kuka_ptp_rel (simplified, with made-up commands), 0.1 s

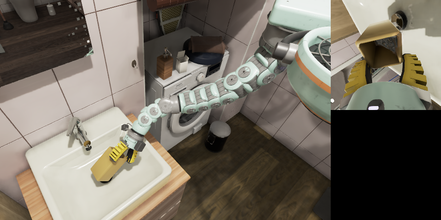R joints -44 16 7 8 56 -17 37, 629 408 55, 16 77 -61, -35 -53 -77, 64. Torso joints 678. Camera 332 711 815, 25 -61 -75, -90 -44 5

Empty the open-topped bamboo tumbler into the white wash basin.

PTP_REL {A1 2.07, A2 0.09, A3 -0.93, A4 -0.42, A5 2.12, A6 0.08, A7 -1.50}
GRIP(54.9)
